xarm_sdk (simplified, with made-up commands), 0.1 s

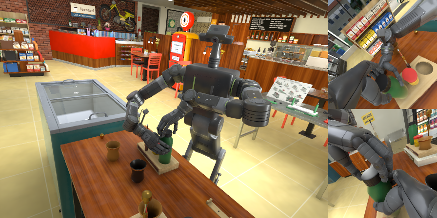R 345 -43 142, -70 50 -51, 57 82 1, 58, tips 16 11 124, 22 83 126, 4 86 125, -12 84 122, -28 81 109. L 346 -46 214, -1 -2 -100, -82 57 0, 61, tips 15 -9 124, 21 -84 125, 4 -85 125, -13 -85 121, -28 -87 109. Base. Camera 1091 396 703, -78 -50 -38, -57 81 10
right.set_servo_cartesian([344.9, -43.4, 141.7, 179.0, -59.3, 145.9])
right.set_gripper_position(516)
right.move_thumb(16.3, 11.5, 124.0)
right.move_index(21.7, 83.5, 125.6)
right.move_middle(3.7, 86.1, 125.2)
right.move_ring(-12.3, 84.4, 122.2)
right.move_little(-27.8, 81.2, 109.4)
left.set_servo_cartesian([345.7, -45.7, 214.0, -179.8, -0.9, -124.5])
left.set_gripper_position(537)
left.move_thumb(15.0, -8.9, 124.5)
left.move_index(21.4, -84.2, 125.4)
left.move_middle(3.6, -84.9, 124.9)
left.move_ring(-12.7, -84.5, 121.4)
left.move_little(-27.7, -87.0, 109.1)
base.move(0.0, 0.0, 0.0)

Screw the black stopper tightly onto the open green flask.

right.set_servo_cartesian([345.1, -44.4, 141.7, 179.0, -59.4, 145.9])
right.set_gripper_position(385)
right.move_thumb(17.2, 47.6, 114.5)
right.move_index(20.7, 64.0, 123.3)
right.move_middle(5.2, 73.6, 123.9)
right.move_ring(-12.7, 79.0, 121.7)
right.move_little(-27.7, 81.1, 109.4)
left.set_servo_cartesian([348.4, -47.7, 213.7, -179.6, -0.4, -96.4])
left.set_gripper_position(538)
left.move_thumb(15.3, -8.4, 124.4)
left.move_index(21.4, -84.6, 125.4)
left.move_ring(-12.7, -84.7, 121.4)
left.move_little(-27.8, -86.5, 108.9)
base.move(0.1, 0.1, 0.0)
